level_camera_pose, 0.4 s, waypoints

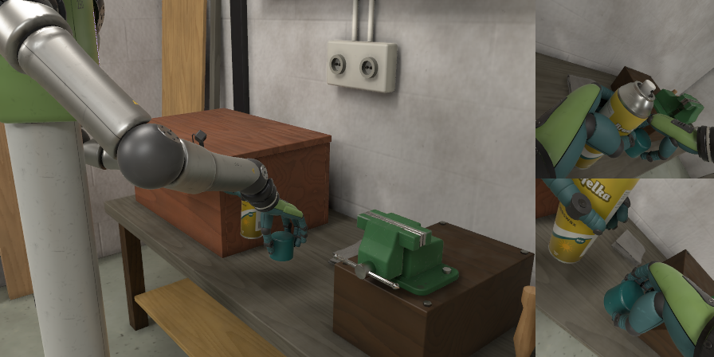R 17 520 1099, 0 100 0, 67 0 74, 49, tips 15 22 124, 21 87 127, 3 86 126, -12 83 122, -28 85 109. L -27 436 1189, 51 33 -79, -84 -1 -54, 23, tips 14 -26 122, 21 -64 124, 4 -63 124, -13 -71 121, -26 -78 109. Camera 693, 0 31 95, 100 1 0
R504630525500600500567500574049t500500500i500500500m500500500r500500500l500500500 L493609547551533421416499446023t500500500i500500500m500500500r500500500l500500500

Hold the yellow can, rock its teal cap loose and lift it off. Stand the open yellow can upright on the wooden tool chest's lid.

R506646525500600500567500574034t501534488i498488500m502475493 L496585555552533421417500445008t502467489i499518495m501508496r500506498l501506500
